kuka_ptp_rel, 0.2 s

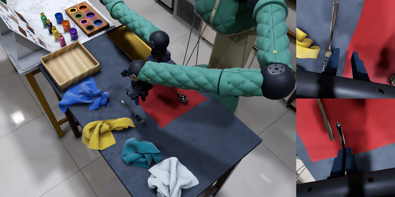R joints 73 16 -84 113 -105 98 3, 578 146 67, 0 -1 -100, 100 4 0, 5. L joints 101 50 -114 108 92 -73 -27, 746 256 71, -1 0 -100, -99 -10 1, 26. Torso joints 626. Base. Camera 1094 902 1104, -30 -50 -81, -86 52 0

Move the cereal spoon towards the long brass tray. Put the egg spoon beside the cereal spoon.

R: PTP_REL {A1 -0.08, A2 -3.45, A3 -0.53, A4 -2.06, A5 -0.43, A6 0.01, A7 1.42}
R: GRIP(0.0)
L: PTP_REL {A1 -1.22, A2 -1.70, A3 0.60, A4 -3.37, A5 0.16, A6 0.29, A7 -1.23}
